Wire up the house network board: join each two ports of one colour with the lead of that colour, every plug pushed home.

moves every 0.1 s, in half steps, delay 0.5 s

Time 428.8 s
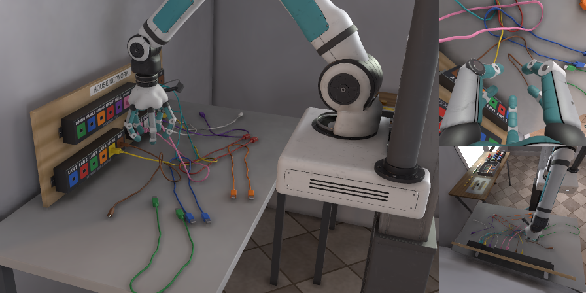C526 R451644566503600506463507407062t500461646i537488647m523532646r477531646l463488647e518514527

R487494473502548499500t500505500i494501500m497496500r503496500l505501500
R481494462503566498500t500508500i491503500m495493500r505493500l508502500
R479494459503576496500t500511500i489504500m494491500r506492500l511503500
R477492455503580496500t500511500i489504500m493490500r507491500l512504500
R477492455503582496500t500505500i494502500m497496500r503496500l505502500
R480496456503582496500t500505500i495501499m497496500r503496500l505502500
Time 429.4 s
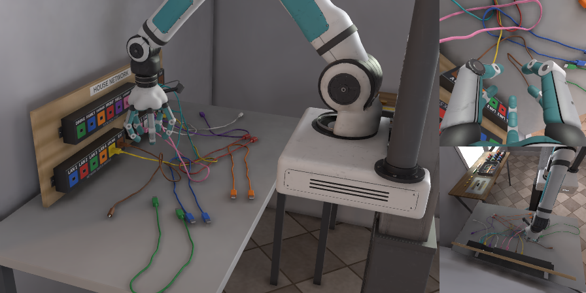C526 R450643564504600507452508413061t500461646i536488647m522531646r478531646l463488647e517515526

R479500459501582497500t500502499i496501498m498498499r502498499l503501498
R480504461498582497500t500505498i492503496m495494497r504494497l508503496
R481510462498580497500t500501500i499500500m499498500r501498500l502501500
R482516464498580497500t500501499i498501499m499498499r501498499l502501499
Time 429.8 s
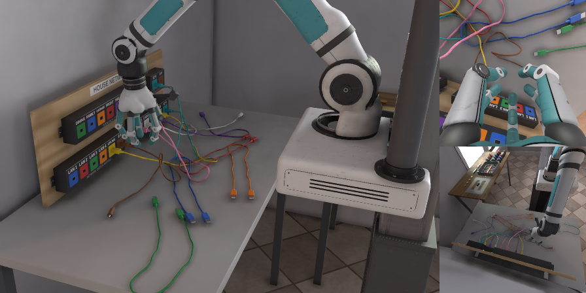C526 R445642555510599505413511452038t500473647i525492647m516522647r484522647l474491647e513517522

R484520463498582497500t500504499i496501498m497496498r503496498l505501498
R485522465498582497500t500499501i502499501m501501501r499501501l499499501
R485524465496580497500t500501500i498501500m499498500r502498500l502501500
R483524466497580499500t500498501i505498502m502503502r498503502l496499502
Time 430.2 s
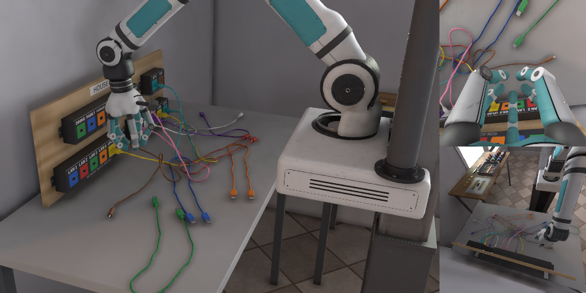C526 R440643545514599498402515512029t500477645i519494645m513518645r487518645l480493645e509520521

R485528465497582499500t500499501
R486544467496582500500
R488558470496576500500l498499501
R494562481497558499500
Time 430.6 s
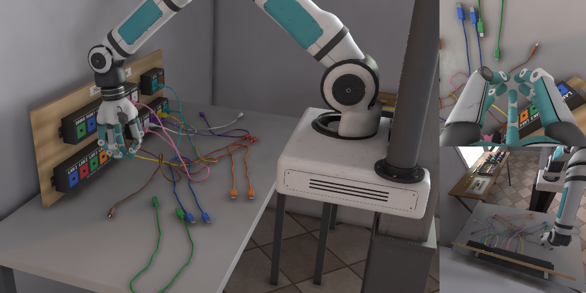C526 R436648537514598488427518566025t500479646i518494645m512516645r488516645l482494645e505524521

R497556490498536501500
R500540496501520502500
R501524497501512502500
R503510498
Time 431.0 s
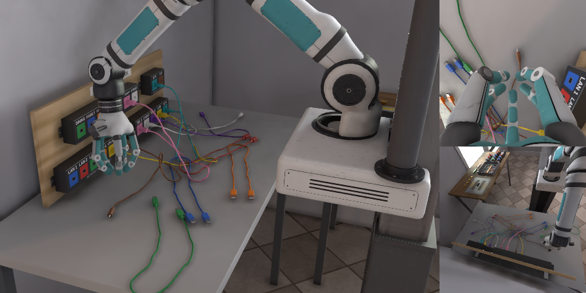C526 R432656529505598480478520595029t500477647i522493646m513518646r487518646l479493646e502528520

R503502501498502501500
hold
R504498503500500500500
hold
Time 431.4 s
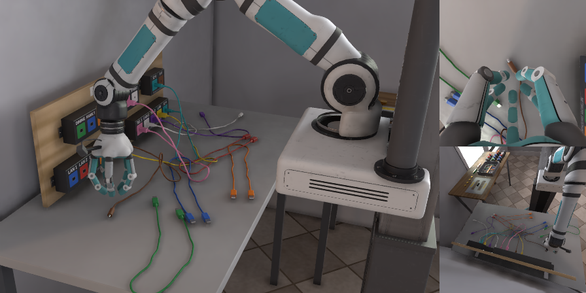C526 R431667526500598480503520598030t500477647i522493646m513518646r487519646l478493646e498532521

hold
hold
hold
hold
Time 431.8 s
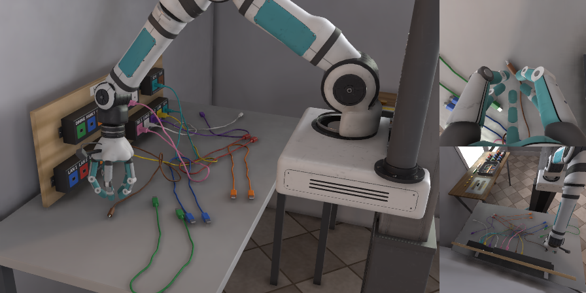C526 R431669526499598479505521598030t500477647i522493646m513518646r487519646l478493646e498532521

R501496502
R502496503
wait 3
R496514489504502500500
R492530477509504500500
R495536475516504500500
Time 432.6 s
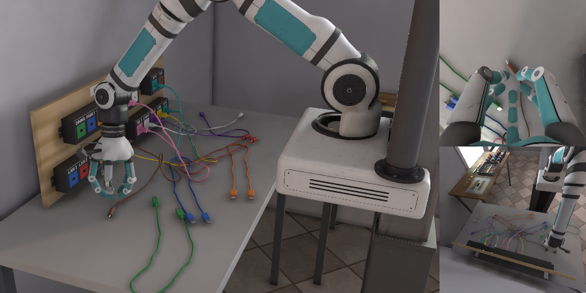C526 R431668526499598479504521598030t500477647i522493646m513518646r487519646l478493646e498532521

R499534482521502500500
R501526490516500500500
R502518495509500500500
R502510499
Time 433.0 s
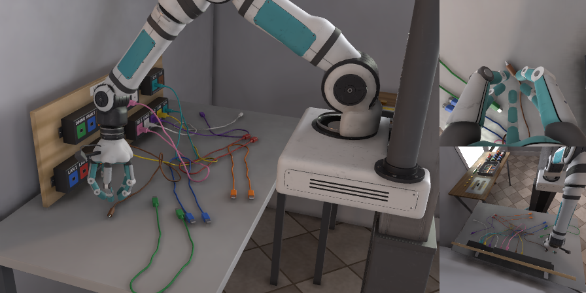C526 R430672524499598482506518598030t500477647i522493646m513518646r487519646l478493646e497534519

R503506501
hold
hold
Rm501501501
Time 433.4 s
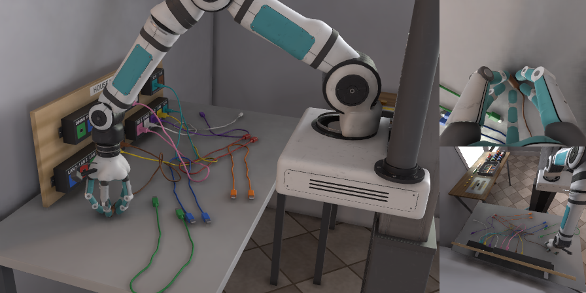C526 R429678521500600494507506600030t500477647i522493646m513518646r487519646l478493646e494537514

hold
Rr500501501
hold
hold
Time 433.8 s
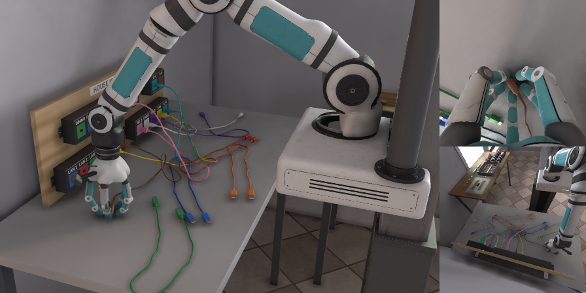C526 R429679521499600494507506600029t500477647i522493646m513518646r486518646l478493646e494537514

Ri498501501m500499501r501499501l502501501
R502502499t500503499i497501499m498497499r502497499l504501499
Rt500506497i493502496m496494496r505494496l508503496
R503502498497500499500i494502496
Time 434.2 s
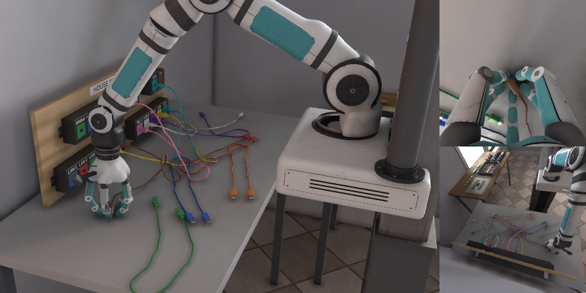C526 R429679521499600494507506600029t500477647i522493646m513518646r487518646l478493646e494537514

R504498503485500502500t500505498m496495497r504495497l505502497
R504492507471500502500m498498499r502497499
R503492510465500503500i499501500m498499500r501498500l502500500
R503494510463500504500t500501500i501500501m500501501r499501501l499499501
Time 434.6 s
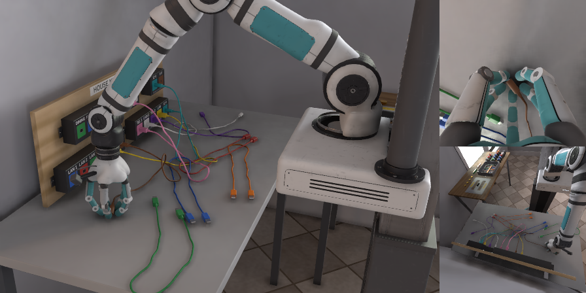C526 R429679521500600494507506600024t500479646i519494645m512516646r488516646l482494646e493537514

R503494510463500504500
R500494509465500503500l500498500
R502496508464500502500i501500501l500499500
R503496510467500502500
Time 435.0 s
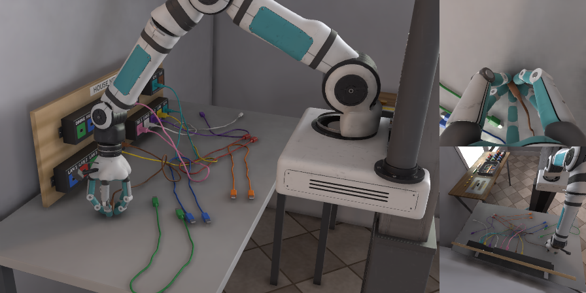C526 R429678521499597477507523597017t500482645i515495643m510513644r491513644l485496643e494539520

R502498508479500503500
hold
hold
Rt500500501i501500501l499500501
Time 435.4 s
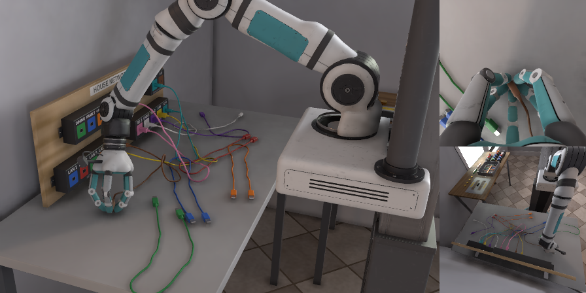C526 R429677522497588452506548588018t500482645i516495644m510514644r490514645l484494644e494544529

R503498501t500499501i501499501m500501501
Rm501501501r500501501l498500501
Rt500499500m501501501
Rt500498500i502499501m502502501r499502501l498499501
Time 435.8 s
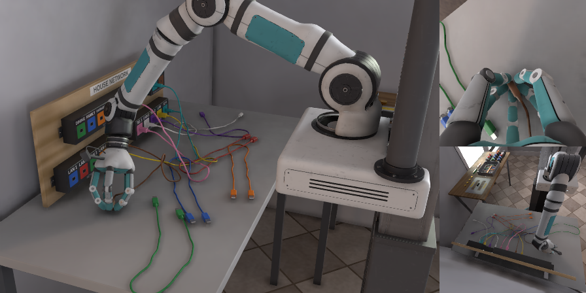C526 R429677523496583444505556583018t500482645i517495644m510514644r490514645l484494644e493547533

R502500499503500501500t500494501i506498501m504505501r496505501l494498501
R502500499504500500500t500491501i509497501m506508501r494508501l491497501
R503496498506500499500t500491501i508498501m506508501r494508501l491497501
R503496496506500499500m506508501r494508501
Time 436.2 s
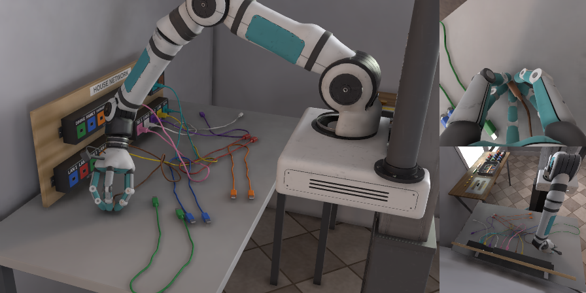C526 R429677523496583444506556583020t500482646i518494645m510514645r489515645l483494645e493547533

R501496497507500501500m505508502r495507502
R502494499509500500500r496506502
R503490501513500499500m503506502r497506502
R501484506518500499500
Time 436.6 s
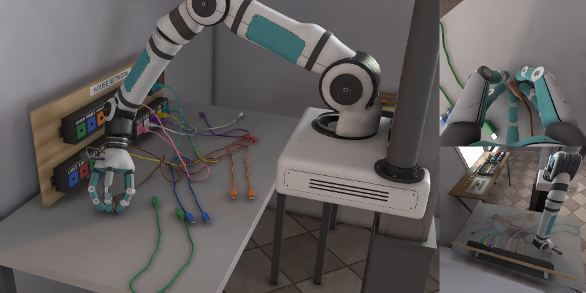C526 R429677523496585447506553584033t500473647i525492646m514519645r486519645l476492646e494546532

R501476511522500499500m500501501r500501501
R505480509520500498500m498498500r501498500
Rm498497499r502497499
hold
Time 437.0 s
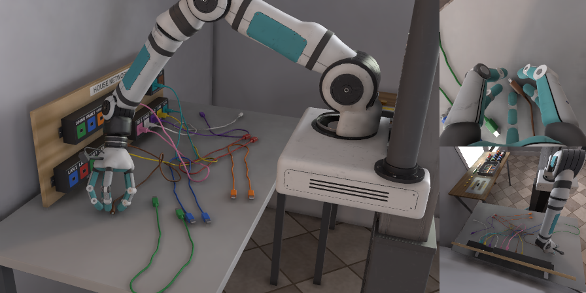C526 R429676523497588453506547588045t500471647i527491647m518525647r482525647l473491647e494543529

hold
R502488512517500497500t500502500i499500500m499499500l501500500
R503478521530500497500t500505500i496501500m498496500r502496500l504502500
R502480515523500501500t500506500i495501500m497496500r503496500l505502500
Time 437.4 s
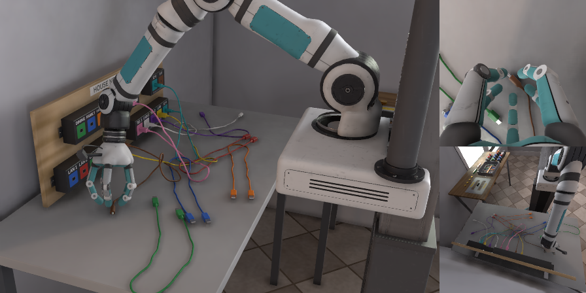C526 R430673524497594465506535593045t500471647i527491647m518525647r482525647l473491647e496538526

R503492505509500500500m497495500l505502500
Rt500502499i498501499m499498499r501499499l502501499
Rt500505497i493502497m496494497r504495497l507502497
R503498501t500500499i499500500m499499500r501498500l501500500
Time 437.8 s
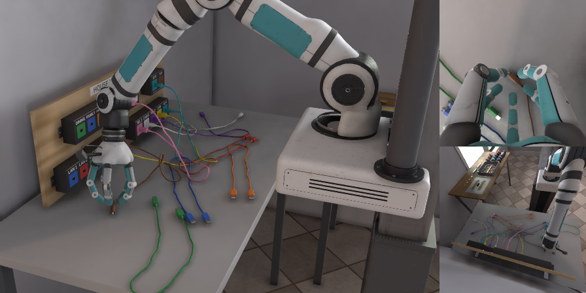C526 R429671527499597475507525597041t500473647i526492647m517523647r483524646l473491647e497535523

Rt500499501
hold
Rt500499501
Ri501500500
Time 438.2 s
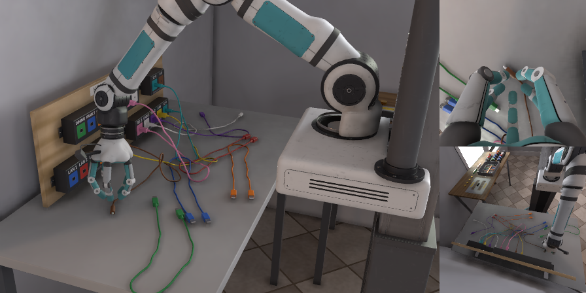C526 R430670528499598479507521598031t500478646i521493646m514519646r486520646l478493646e497534522

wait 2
R500512496505476502500
R498524488513456502500
R500528484517466502500
R503524485517488502500
R504518491514498501500
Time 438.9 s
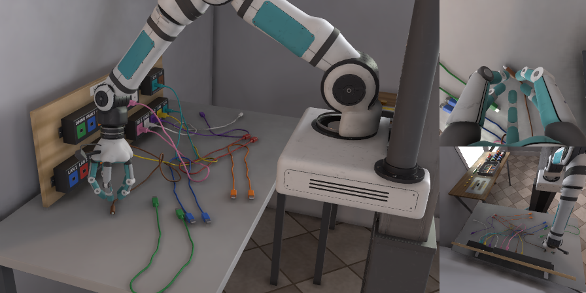C526 R430670528499598479507521598030t500477647i522493646m513519647r486519646l479493647e497534522

R504516495508500502500
R503512501
R504506503
hold
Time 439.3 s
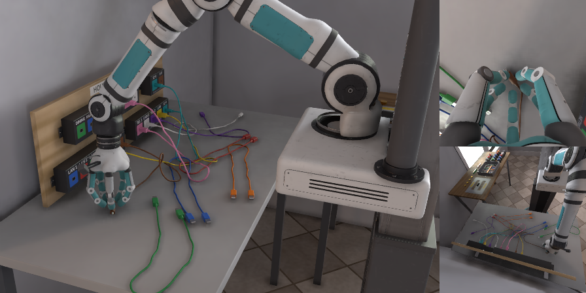C526 R429676525501599490485510598030t500477647i522493646m513519647r486519646l479493647e494537517

R503502501
hold
hold
R503500501495500498500
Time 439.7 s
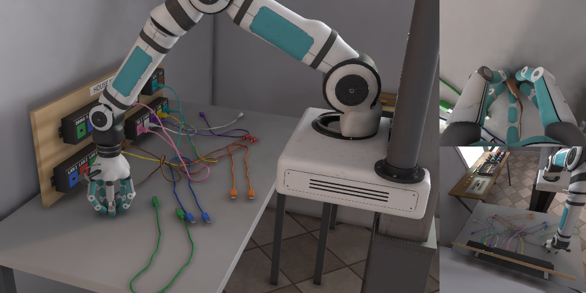C526 R429679525500600494485506599030t500477647i522493646m513518646r486518646l479493647e494537516

R502500503489500497500t500504498i496502498m497497498r503497498l505502498
R501498506482504496500
R502496508476508497500
R500494509471510498500
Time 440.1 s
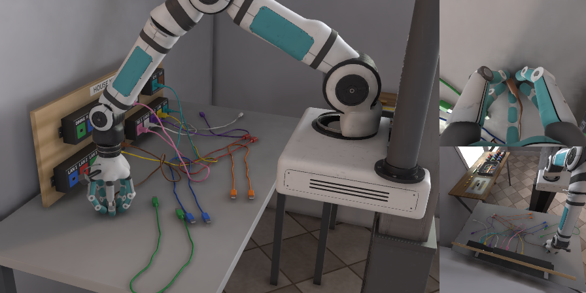C526 R429679525500600494485506599030t500477647i522493646m513518646r486518646l479493647e494538516

R500496509470510499500t500501500r501499500
R500496509470510499500
R500494509470508499500
R500496509470508499500i499500500
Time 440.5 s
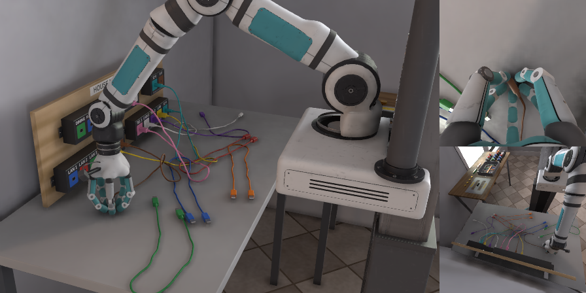C526 R429678525502598482488518598025t500479645i519494645m511516645r488516645l483495645e493540520

R500496509472508499500t500502499m499498500
R501498506484506500500r501499499
R502498503
hold
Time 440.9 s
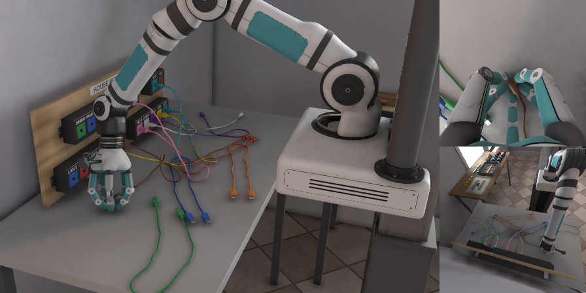C526 R429678526502592460495540592024t500479646i518495645m511516645r488516645l483495645e493545528

Rr501499500
R503498501
Rl501500500
R503498501498500501500i499500500
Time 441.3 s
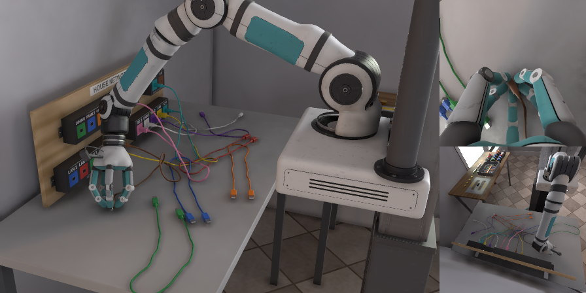C526 R429677527501586449499551586022t500481645i517495645m511515645r488516645l483495645e493548533

R502498503496500500500m499499499
R503500505493500499500t500501500r501499499
R502500508488500500500l501500499
R502500508487500501500i499500499r501499499
